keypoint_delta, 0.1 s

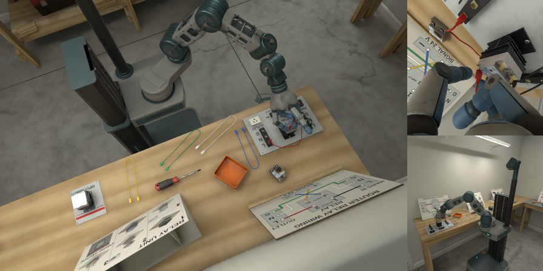R 275 1030 454, 33 72 -62, 88 0 47, 13, tips 0 -19 158, -24 0 99, 0 13 159, -126 0 136. Base. Camera 1996, -7 92 38, 100 7 0

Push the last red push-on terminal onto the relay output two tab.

R500500504495500497503500502t500500500i500500500m500502501r500500500 B500500500
